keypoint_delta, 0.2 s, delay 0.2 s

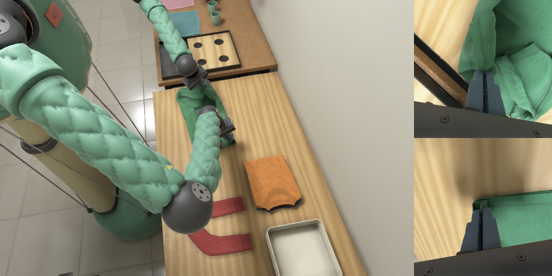R 32 1029 683, 38 92 12, -88 39 -26, 3. L -90 988 962, 22 93 30, -78 35 -52, 3. Base. Camera 1073, -5 83 56, 100 6 0

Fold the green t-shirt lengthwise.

R474515491524484508519493506 L450528474515493516513484527 B500500500
